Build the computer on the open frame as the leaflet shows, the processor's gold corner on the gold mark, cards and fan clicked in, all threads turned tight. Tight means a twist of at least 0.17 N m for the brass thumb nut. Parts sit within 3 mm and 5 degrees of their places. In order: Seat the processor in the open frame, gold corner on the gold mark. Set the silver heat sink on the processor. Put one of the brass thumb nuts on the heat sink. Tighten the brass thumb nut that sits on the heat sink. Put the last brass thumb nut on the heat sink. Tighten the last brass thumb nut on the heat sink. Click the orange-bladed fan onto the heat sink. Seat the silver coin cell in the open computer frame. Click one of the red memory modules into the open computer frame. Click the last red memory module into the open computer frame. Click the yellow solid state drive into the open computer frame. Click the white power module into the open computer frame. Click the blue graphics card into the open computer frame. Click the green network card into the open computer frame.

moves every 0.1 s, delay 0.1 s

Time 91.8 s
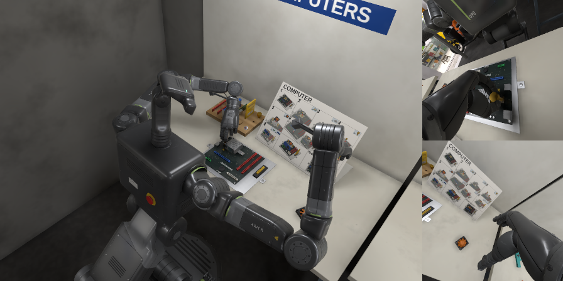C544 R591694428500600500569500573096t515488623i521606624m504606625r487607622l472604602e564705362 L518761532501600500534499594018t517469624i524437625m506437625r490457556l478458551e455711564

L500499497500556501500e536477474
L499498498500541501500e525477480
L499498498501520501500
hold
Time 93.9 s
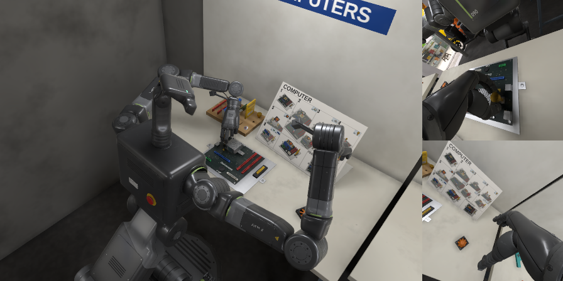C544 R591694428500600500569500573096t515488623i521606624m504606625r487607622l472604602e564705362 L519761531499600501512499599033t515477624i524429625m506429625r490459560l478460554e453704564

L498498500500445499500i499500500r500501505l500501504e454484511
L498499500500446499500r500501503l500501504
L499499500500448499500r500500502e468470500
L498499499500455499500r500500501
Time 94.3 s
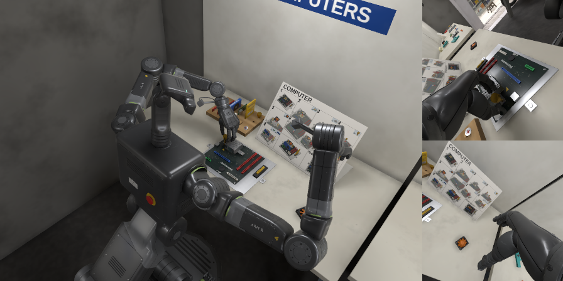C544 R591694428500600500569500573096t515488623i521606624m504606625r487607622l472604602e564705361 L519761531499600501439499579034t515478624i523429625m506429625r490460565l478461559e435698569

L499498499500463499500e489460490
L499499499500467499500e502450481
L499499500500470500500e512442472
L499498500500476500500
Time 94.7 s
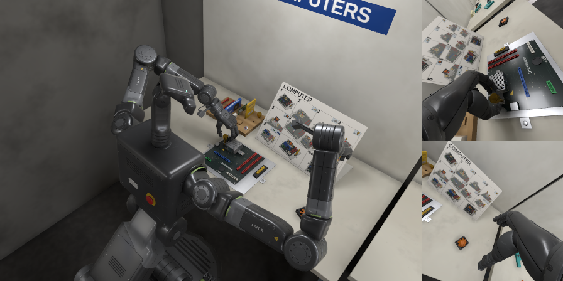C544 R591694428500600500569500573096t515488623i521606624m504606625r487607622l472604602e564705361 L518761531500600501407499537034t515478624i523429625m506429625r490460566l478461559e430682565

L499499500500480500500e519456468
L498499500499481500500e513473478
L498499500499481500500e504495495
L499500501500481500500e497513510
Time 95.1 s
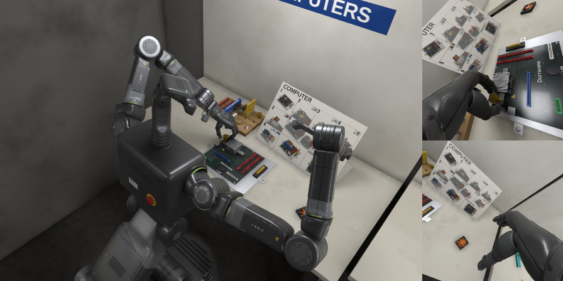C544 R591694428500600500569500573096t515488623i521606624m504606625r487607622l472604602e564705362 L518761531499600500400499509034t515478624i523429625m506429625r490460566l478461559e436664553

L500500501500475500500e497523517
L500499501500464500500
L500498500500454499500
L500498499501449499500e537498487
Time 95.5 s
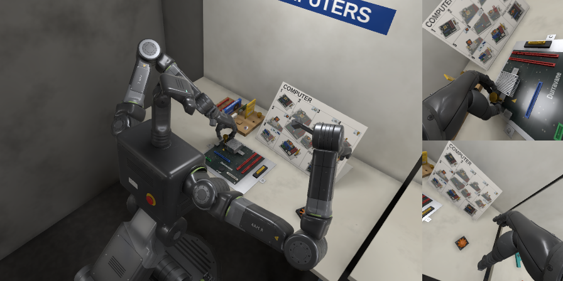C544 R591694429500600500569500573096t515488623i521606624m504606625r487607622l472604602e564705362 L518761531499600500405499468034t515478624i523429625m506429625r490460566l478461559e436671558

L500499499501446500500e546491477
L499500500501445500500
L499500501500444500500e545515485
L499500500500444500500e540528494
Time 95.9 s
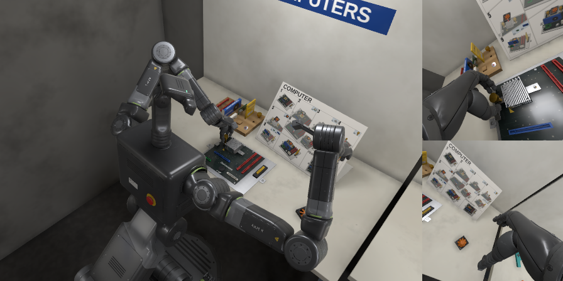C544 R591694428500600500569500573096t515488623i521606624m504606625r487607622l472604602e564705362 L519761531500600501453501412034t515478624i523429625m506429625r490460566l478461559e452669551

L498501500499444501500t500497500i500504500m500504500
L498500500500444501500t500491500i500509500m500509500
L499499499500451501500t500499500i500501500m500501500
L499499499500472500500t501494499i500502499m500502499r500500499l501499499
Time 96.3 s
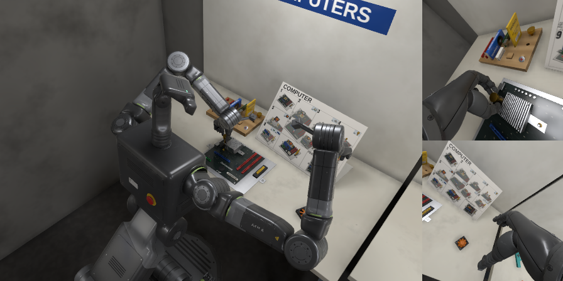C544 R591694428500600500569500573096t515488623i521606624m504606625r487607622l472604602e564705362 L519761531500600500530500405023t515473624i523434625m506434625r490460566l478461559e467679548

Lt501490498i500505499m500505498r500500497l501500497
L497499501500500500500t501486497i499508499m500508498l501500497
L498499500500508500500i499506499r500500497l501500497
L499500500500527500500t500488497i499506498m500507498r500500497l501500497e490492504
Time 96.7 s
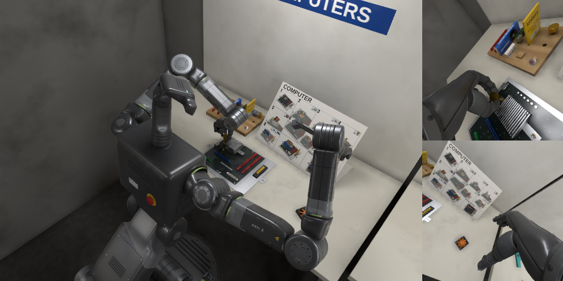C544 R591694428500600500569500573096t515488623i521606624m504606625r487607622l472604602e564705362 L519761531500600500543500410018t516469624i523436625m506435625r490460563l479461557e470681546

L499500500500545500500r500500497
L498499500500554500500r500500497l500500498e471490516
L499499500500555500500r500499497l500500498
L499499500500555500500e460497522
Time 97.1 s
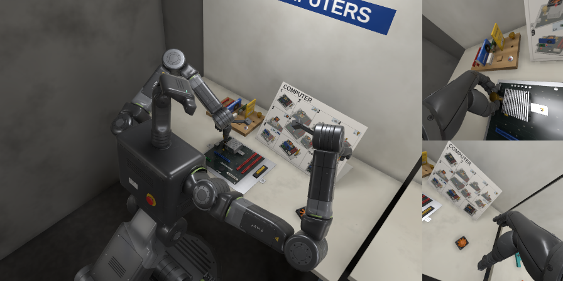C544 R591694428500600500569500573096t515488623i521606624m504606625r487607622l472604602e564705362 L518761531499600500482500402018t516468624i523436625m506435625r490460559l479461554e462677550

L499500500499555500500r500499498l500499499
L499500500499555500500e452506523
L500499500500554500500
L500499500500550499500t501487496r499499499l500499499e461505513
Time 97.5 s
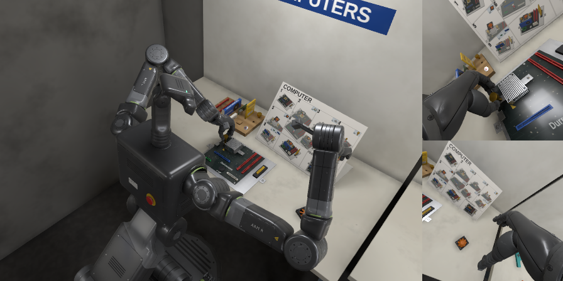C544 R591694428500600500569500573096t515488623i521606624m504606625r487607622l472604602e564705362 L518761531499600500418499442017t515469624i523437625m506436625r491459557l479460552e444678560

L500500500499547500500e471496505
L500500500499540500500
L500499500499534499500t500488496r500499499l500499499
L501499500499529499500e492507505
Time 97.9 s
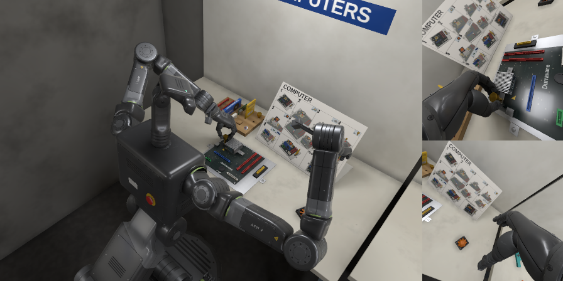C544 R591694428500600500569500573096t515488623i521606624m504606625r487607622l472604602e564705362 L518761531499600501400499501017t516469624i523437624m506436625r490458556l478459551e432677563

L501499500500528499500e491526513
L501499499500530499500e493545518
L501499499499533500500i500503500m500503499e494556519
L501499499499535500500e502556514
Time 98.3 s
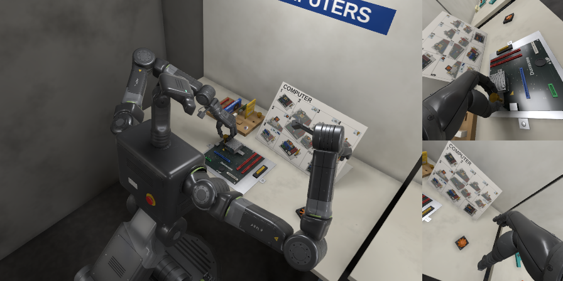C544 R591694428500600500569500573096t515488623i521606624m504606625r487607622l472604602e564705362 L518761531500600501409499541018t517471624i523438624m506438625r490457556l478458551e428687567

L500499499499540500500e513556508
L500500499499548501500t497486496
L500500499499554501500
L501499498499556501500
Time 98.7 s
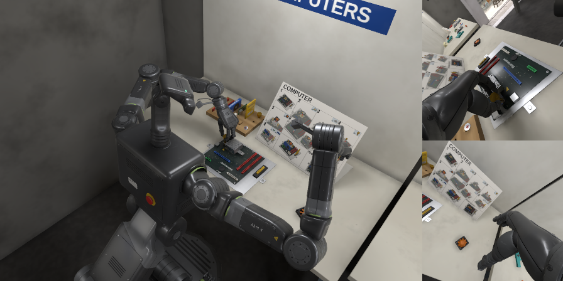C544 R591694428500600500569500573096t515488623i521606624m504606625r487607622l472604602e564705362 L518761531500600501448499585017t519470624i524437625m506437625r490457556l478458551e432708571

L501499498499557500500t495487496e550510486
L500499498499556501500e550502482
L500499497500557501500t492488496i499505498e549495479
L500499497500556501500
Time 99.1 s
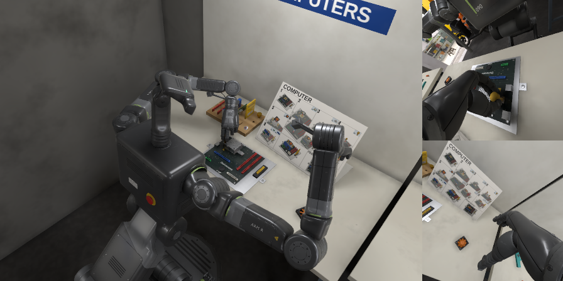C544 R591694428500600500569500573096t515488623i521606624m504606625r487607622l472604602e564705362 L518761532500600500523499597016t521468624i524436626m506438625r490457556l478458551e450712566

L499499497500556501500e541490476
L498498497500557501500t491488496i499507498e537478474
L497498498500544502500e525475479
L497498500500522501500
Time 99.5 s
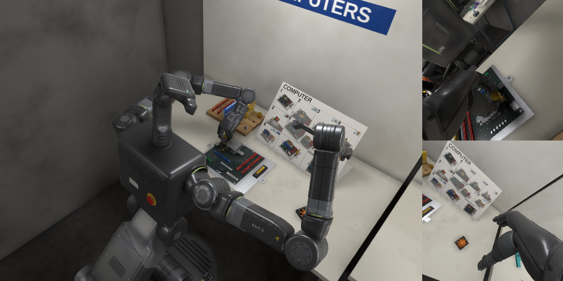C544 R592694428500600500569500573096t515488623i521606624m504606625r487607622l472604602e564705362 L519761531500600500585500553016t513468623i524434626m506439624r490457556l478458551e466707557

Lt501491498i499509498m500500501
Lt504490497i499510497
Lt505489497
L499499500500500500500t506488497i499510497m500502499
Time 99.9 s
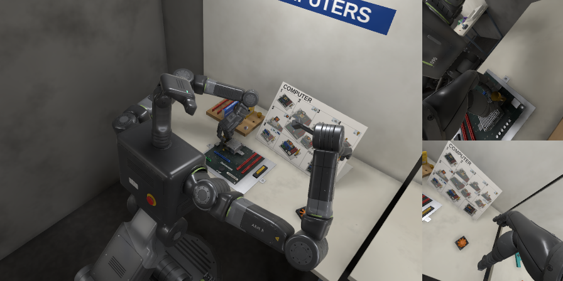C544 R591694428500600500569500573096t515488623i521606624m504606625r487607622l472604602e564705362 L519761531500600500590500544015t510467623i524435625m506439625r490457556l478458551e469704555

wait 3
L498499501501499500500t505490498i499508498m500501500
L497499502t502496499i499503499
L497499502501498501500t500501500i500499500m500499500
L497499502500495501500t500501500i500499500
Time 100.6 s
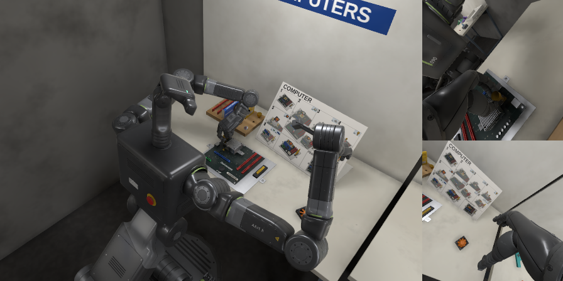C544 R591694428500600500569500573096t515488623i521606624m504606625r487607622l472604602e564705362 L519761531500600500590500544015t511467623i524435626m506440625r490457556l478458551e469704555

L498499501500479500500t501501500i500498500m500498500
L498499501500463500500t501502500i500497500m500497500e480503514
L498499500500453500500t502505500i500495500m500494500r500500501l500500501
L498499500500451500500t504508500m500492500r500500503l500502504e468499519
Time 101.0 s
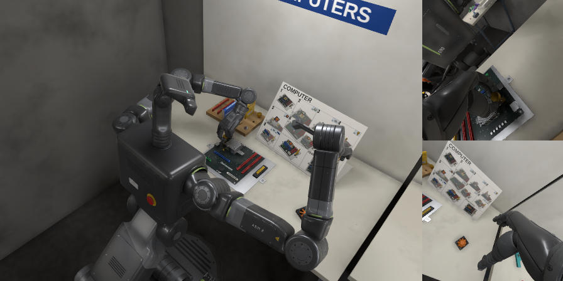C544 R591694428500600500569500573096t515488623i521606624m504606625r487607622l472604602e564705362 L519761531500600500575500566020t510470623i524433625m506437625r490457556l478458551e465705558

L498499499500450500500t504506501r500501504l501503504
L499498499500451500500r500502506l500501504e460495518
L499498499499451500500r500501504l501500502
L499498500499451499500t501500500r500499503l501500502e459490513
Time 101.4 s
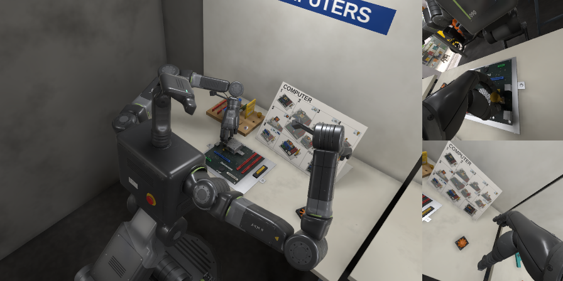C544 R591694428500600500569500573096t515488623i521606624m504606625r487607622l472604602e564705362 L518761531499600501516499599033t514477624i524429626m506429625r490459560l478461555e451704565

L499498500500451499500r500500502l500500502
L498498499500455499500r500500502l500500502
L498498500499470499500l500500502
L498498501499486499500r500500502
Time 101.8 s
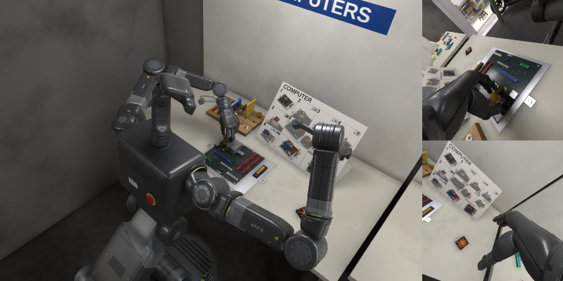C544 R591694428500600500569500573096t515488623i521606624m504606625r487607622l472604602e564705361 L518761531499600501451499587034t515477624i524429626m506429625r490459564l478460558e435699569

L499499502r500501501
Lr500501501l501500501
hold
hold
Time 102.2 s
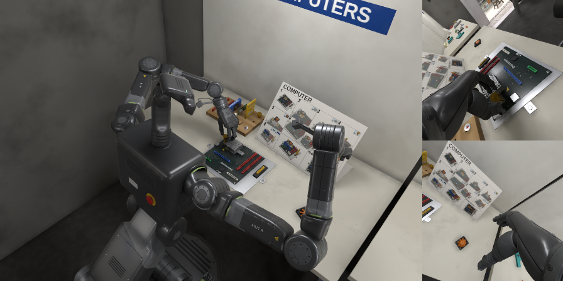C544 R591694428500600500569500573096t515488623i521606624m504606625r487607622l472604602e564705361 L518761532500600500440500580034t515477624i524429626m506429625r490460566l479461559e432698570

L498498499
Lt500498500i499503500m500502500
L498498499t500492500i499509500m500507500
Lt500489500i500511500m500511501
Lt500496499i500503499m500501500
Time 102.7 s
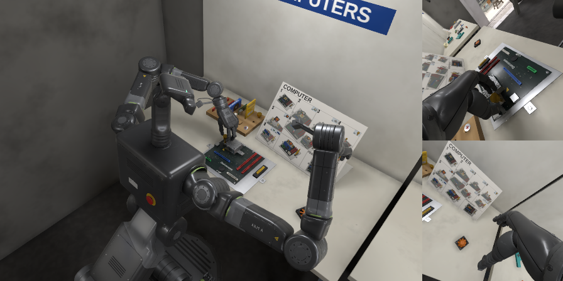C544 R591694428500600500569500573096t515488623i521606624m504606625r487607622l472604602e564705361 L518761531500600500440500580028t515475624i523432626m506432625r490460566l479461559e432698570

Lt502484495i499506497m500505497r500500498l500500498
Lt504470487i498513494m500512493r500500497
L499499500500501500500t504466485i498515494m500514493r500500497l500500497
L500498499500506500500t504466484i497516494m499515493r500500497e506499499
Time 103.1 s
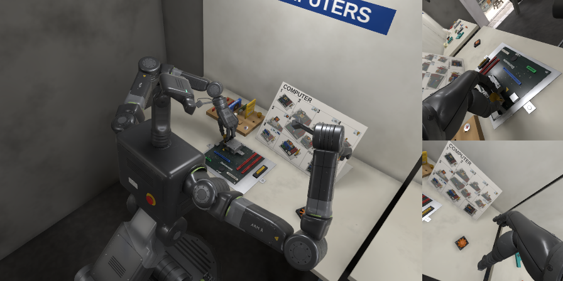C544 R591694428500600500569500573096t515488623i521606624m504606625r487607622l472604602e564705362 L518761531500600500440500580017t515469623i524438624m506437624r490460564l479461558e432698570

L500498499500511500500t504468485m499514494r500500497l501499498
L499498499500514500500t502474489i498512496m500511495r500500497l501499498
L500498499500515499500t502470487i499515495m500512495r500500497l500499498
L499498499500515500500t501467484i498517493m500514493l500500498
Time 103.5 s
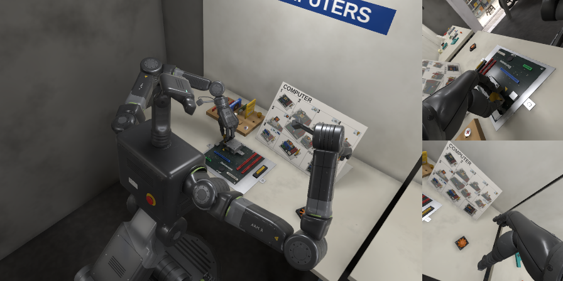C544 R591694428500600500569500573096t515488623i521606624m504606625r487607622l472604602e564705362 L518761532499600500451500587016t517468623i523437624m506437624r490460561l479460555e435699569

L499498499500514500500t500465483i497518493m499515493r500499497l500500498
L499498498500510500500l500499498
Lm500514493
L499498499t498465482r499499499l500499499
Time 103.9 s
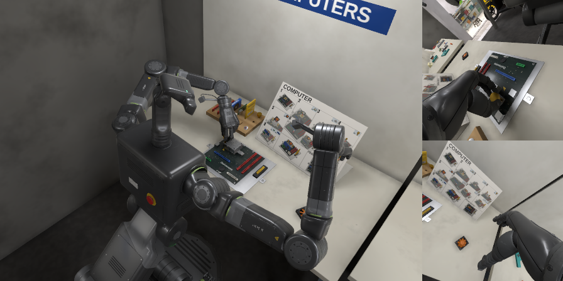C544 R591694428500600500569500573096t515488623i521606624m504606625r487607622l472604602e564705362 L518761532500600500467500594015t519468623i523438624m504438624r490459557l479459552e438702569

hold
Lt497466483r500499499l500500499
L499498499500503500500
L499498499500509500500e507499498
L499498499500513500500t496466483r499499500
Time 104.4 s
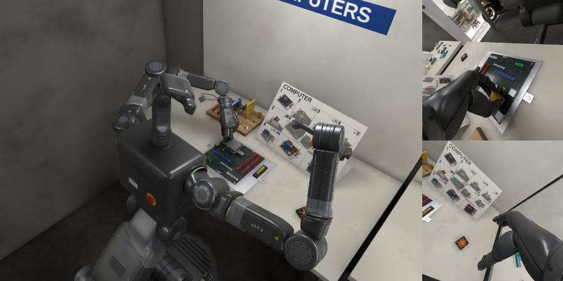C544 R591694428500600500569500573096t515488623i521606624m504606625r487607622l472604602e564705362 L518761532500600500470500595015t519468623i523438625m504438624r490458556l478458551e439702569

L499498498500515500500
L498498498500512500500
L498498498500507500500t494466483
hold
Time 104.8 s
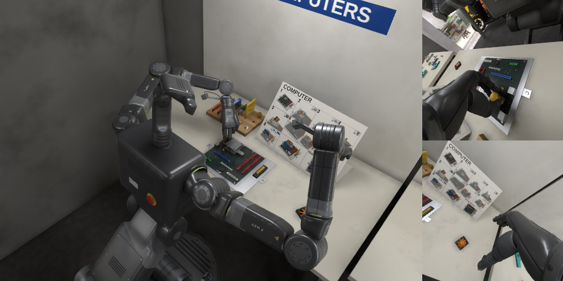C544 R591694428500600500569500573096t515488623i521606624m504606625r487607622l472604602e564705362 L518761532500600500486500599015t520468623i523438625m504439624r489457556l478458551e443703568

hold
L498499500500500500500
Lt493466483
hold
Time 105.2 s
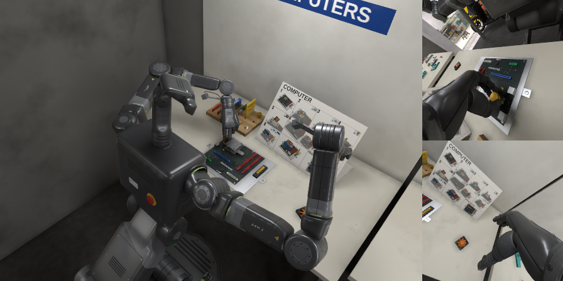C544 R591694428500600500569500573096t515488623i521606624m504606625r487607622l472604602e564705362 L518761532500600500486500599015t519468623i523437625m504438624r489457556l478458551e443703568

hold
L499499500500500500500t492466483
hold
hold
hold
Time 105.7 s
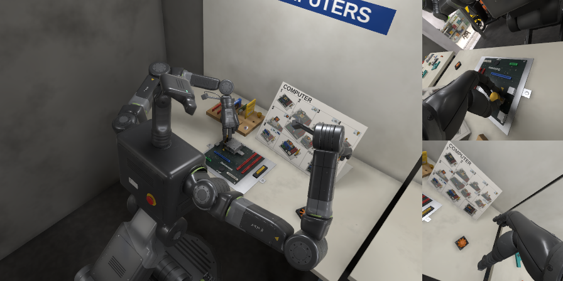C544 R591694428500600500569500573096t515488623i521606624m504606625r487607622l472604602e564705362 L518761532500600500486500599015t518468623i523437625m504438624r489457556l478458551e443703568

Lt494467484i498517493
Lt494484494i499508497m501507497
Lt500501500i499500500m500500501
Li500499500m500499500
Lt500501500i500499500m500498500
Lt499501500i500498500m500497500
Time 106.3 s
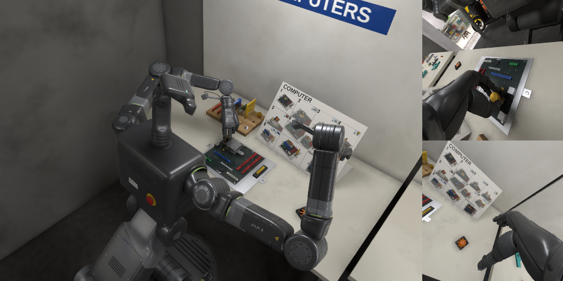C544 R591694428500600500569500573096t515488623i521606624m504606625r487607622l472604602e564705362 L518761532500600500486500599019t519470624i523436625m504437624r489457556l478458551e443703568

Lt499502500i500497500m500497500
Lt497508500i500493500m500493500r500501504l500501501
Lt497507500i500495500m501495500l501502505
Lm502497501r501503504l500501504
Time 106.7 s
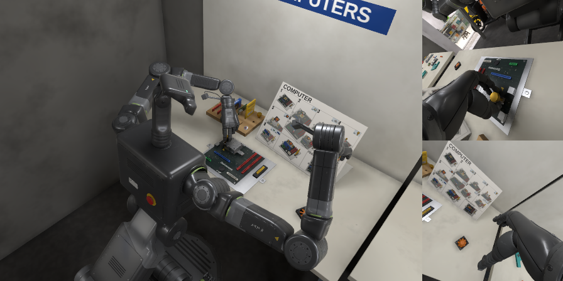C544 R591694428500600500569500573096t515488623i521606624m504606625r487607622l472604602e564705362 L518761532500600500486500599030t517475624i523430625m504431624r490458558l478459552e443703568

Lt499501501r500501505l500501503
Lm501499501r500501505l501502503
Lr500499503l501501503
Lt499500500r500500502
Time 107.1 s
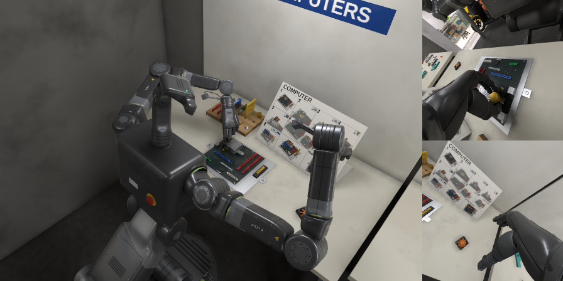C544 R591694428500600500569500573096t515488623i521606624m504606625r487607622l472604602e564705362 L518761532500600500486500599034t516478625i523429625m506429625r490460564l479462557e443703568

Ll500500502
hold
L499496500l500500501
L500484501
L505473504500498500500
L515473514500490500500
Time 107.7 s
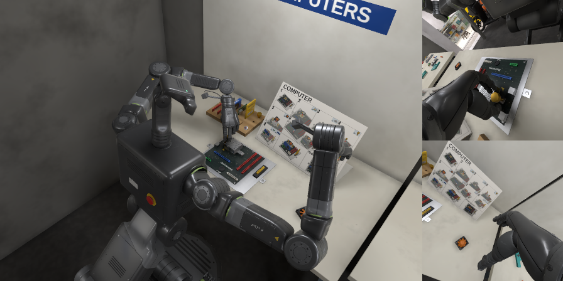C544 R591694428500600500569500573096t515488623i521606624m504606625r487607622l472604602e564705362 L518759532500600500486500599034t515478625i523429625m506429625r490460566l478462559e443702568

L524480524500481500500e506488496
L531486532500474500500
L533488534500471499500
L533490534500469499500
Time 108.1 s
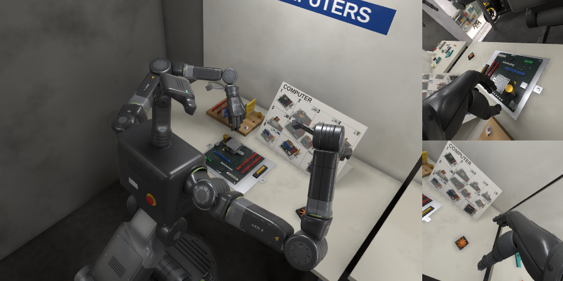C544 R591694428500600500569500573096t515488623i521606624m504606625r487607622l472604602e564705362 L527750540499600500464500593034t515478625i523429625m506429625r490460566l478461559e446698566

L532490533501469499500e509492495
L531490532501469500500e512489493
L531490531500468500500e513489492
L531492531500468499500e514490491
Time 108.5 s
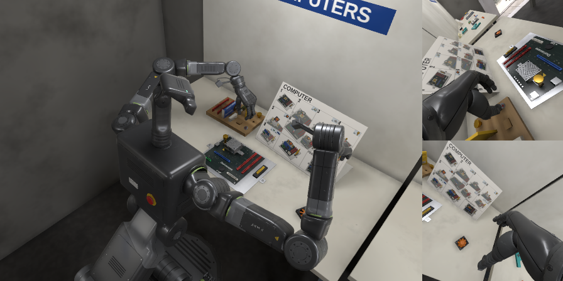C544 R591694428500600500569500573096t515488623i521606624m504606625r487607622l472604602e564705362 L541746554499600500428500569034t515478625i523429625m506429625r490460566l478461559e450696564

L531493532501469499500
L532497534501468499500
L532506533501469500500
L528518529501472500500
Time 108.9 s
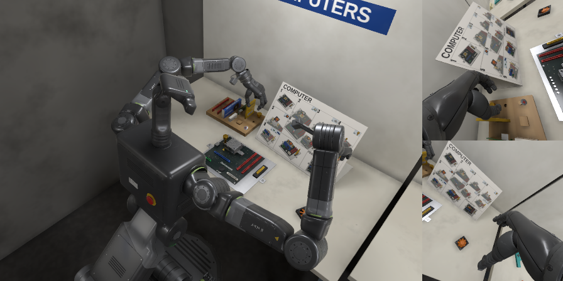C544 R591694428500600500569500573096t515488623i521606624m504606625r487607622l472604602e564705362 L554744568500600499405500531034t515478625i523429625m506429625r490460566l478461559e457693560

L521528521501477500500e520509488
L511532512501484499500e512510495
L504529505501492499500e506509498
L499518501e502506500
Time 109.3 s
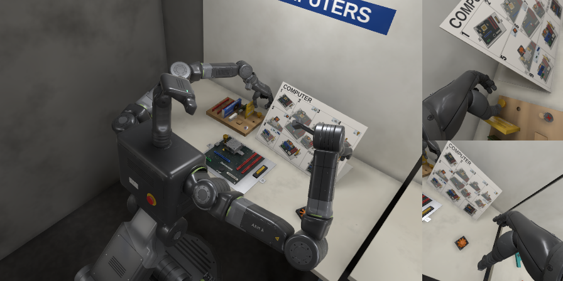C544 R592695428500600500569500573096t515488623i521606624m504606625r487607622l472604602e564705362 L564753577500600500400500498034t515478625i523429625m506429625r490460566l478461559e466696556

Le501503500
hold
hold
hold
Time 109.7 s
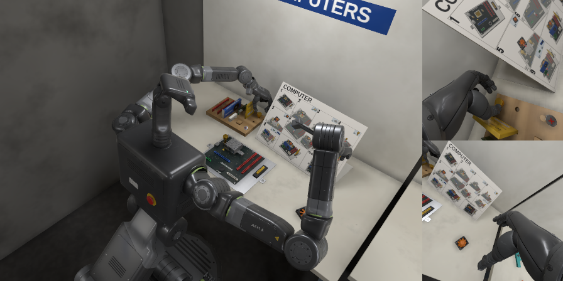C544 R591694428500600500569500573096t515488623i521606624m504606625r487607622l472604602e564705362 L564758577500600500400500496034t515478625i523429625m506429625r490460566l478461559e466698556

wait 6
L496508503500498500500
L494516506
L495520506500498500500
L497515503
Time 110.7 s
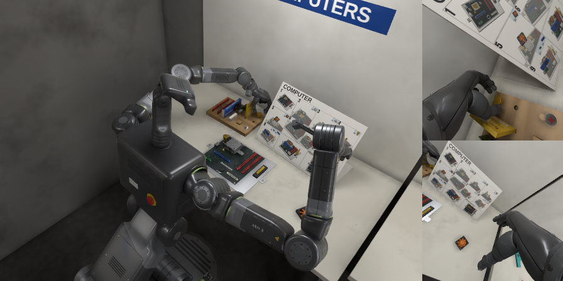C544 R591694428500600500569500573096t515488623i521606624m504606625r487607622l472604602e564705362 L563762578500600500400500495034t515478625i523429625m506429625r490460566l478461559e465700557

L499508500
L499502499
hold
Lt500497500i500501501m500503500
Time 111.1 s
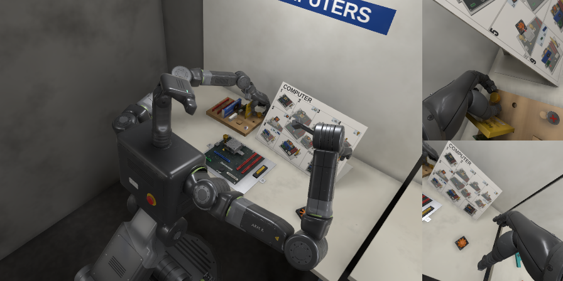C544 R591694428500600500569500573096t515488623i521606624m504606625r487607622l472604602e564705362 L563766579500600500400500494034t515478625i523429625m506429625r490460566l478461559e465702557

Lt500491500i500507501m500509500
Lt500489500i500511500m500511500
Lt500495499i500502499m500502499
Lt501491498i500503499m500503498r500500498l501499498
